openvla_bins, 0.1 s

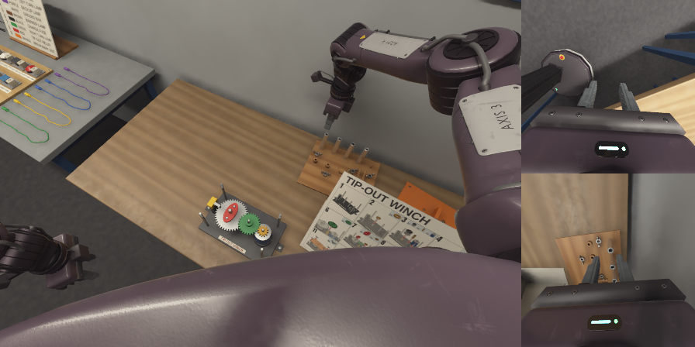R 239 -177 792, 0 50 86, 49 -75 44, 30. L -451 248 611, 0 50 87, -48 -76 44, 41. Base. Head -10 60. Camera 1615, 0 -50 -87

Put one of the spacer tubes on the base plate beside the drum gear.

129 129 131 128 128 128 70 128 128 128 128 128 128 96 128 128 128 128 128
